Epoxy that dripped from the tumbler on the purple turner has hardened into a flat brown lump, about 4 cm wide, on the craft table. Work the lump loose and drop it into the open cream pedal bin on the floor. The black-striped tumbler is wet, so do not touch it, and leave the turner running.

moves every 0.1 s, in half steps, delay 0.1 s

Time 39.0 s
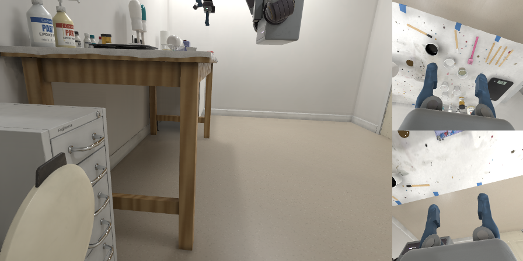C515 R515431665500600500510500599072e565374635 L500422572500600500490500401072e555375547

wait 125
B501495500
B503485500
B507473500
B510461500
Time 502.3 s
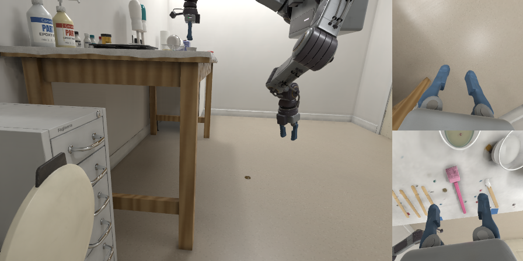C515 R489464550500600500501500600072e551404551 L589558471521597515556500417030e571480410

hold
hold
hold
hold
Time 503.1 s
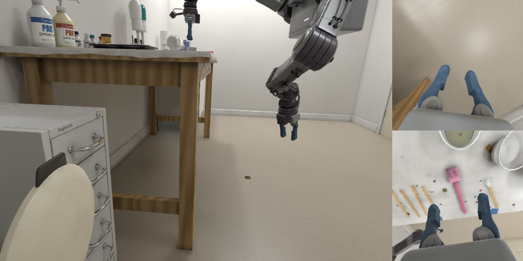C515 R489464550500600500501500600072e551404551 L589558471521597515556500417030e571480410

hold
hold
hold
hold
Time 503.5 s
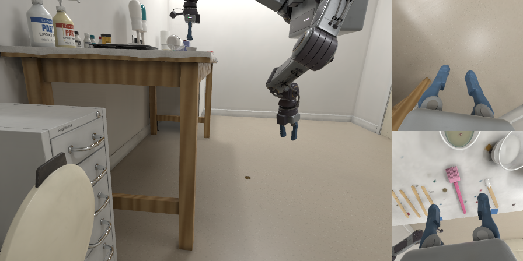C515 R489464550500600500501500600072e551404551 L589558471521597515556500417030e571480410

hold
hold
hold
hold
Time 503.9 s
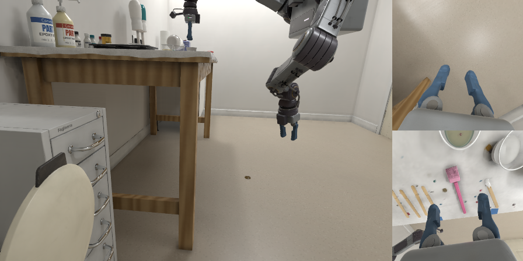C515 R489464550500600500501500600072e551404551 L589558471521597515556500417030e571480410

hold
hold
hold
hold
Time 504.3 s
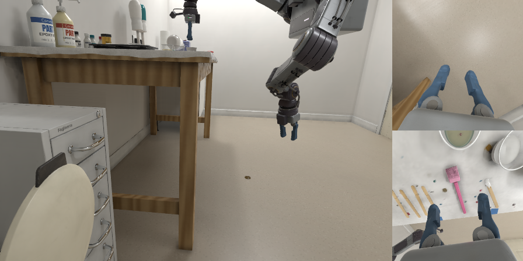C515 R489464550500600500501500600072e551404551 L589558471521597515556500417030e571480410

hold
hold
hold
hold
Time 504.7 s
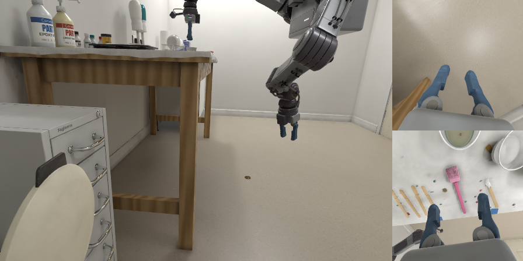C515 R489464550500600500501500600072e551404551 L589558471521597515556500417030e571480410

hold
hold
hold
hold
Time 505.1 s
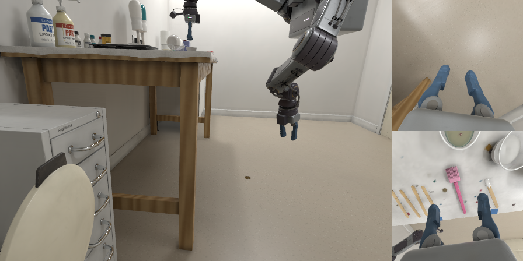C515 R489464550500600500501500600072e551404551 L589558471521597515556500417030e571480410

hold
hold
hold
hold
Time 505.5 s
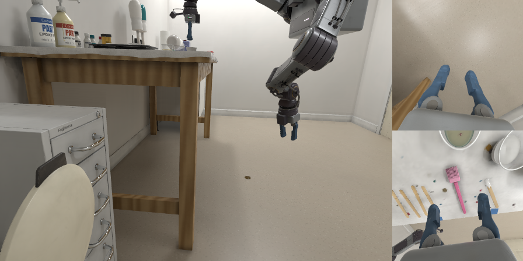C515 R489464550500600500501500600072e551404551 L589558471521597515556500417030e571480410

hold
hold
hold
hold
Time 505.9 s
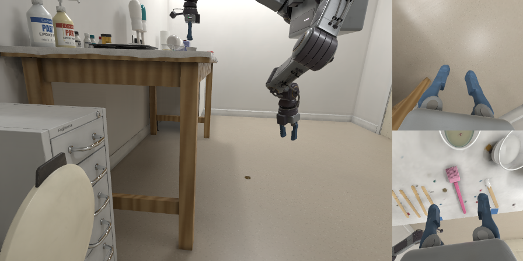C515 R489464550500600500501500600072e551404551 L589558471521597515556500417030e571480410

hold
hold
hold
hold
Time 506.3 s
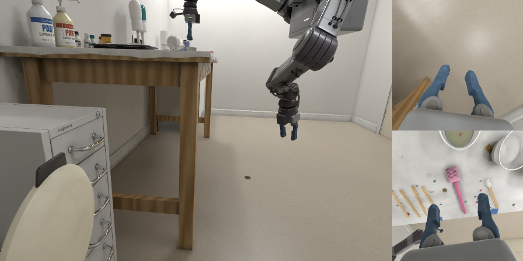C515 R489464550500600500501500600072e551404551 L589558471521597515556500417030e571480410

hold
hold
hold
hold
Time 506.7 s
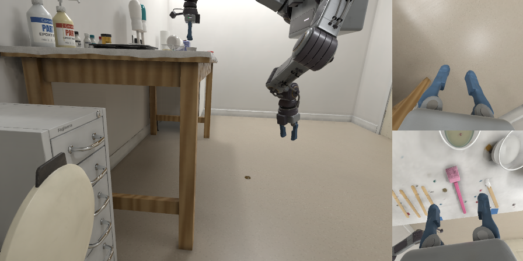C515 R489464550500600500501500600072e551404551 L589558471521597515556500417030e571480410

hold
hold
hold
hold
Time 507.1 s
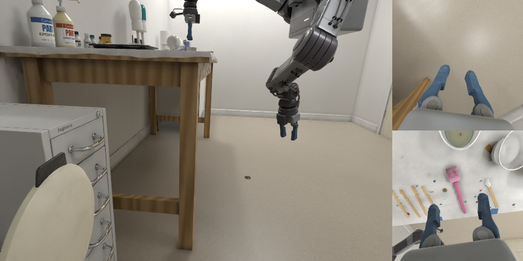C515 R489464550500600500501500600072e551404551 L589558471521597515556500417030e571480410

hold
hold
hold
hold
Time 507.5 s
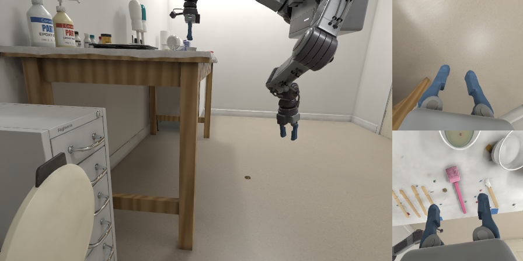C515 R489464550500600500501500600072e551404551 L589558471521597515556500417030e571480410

hold
hold
hold
hold
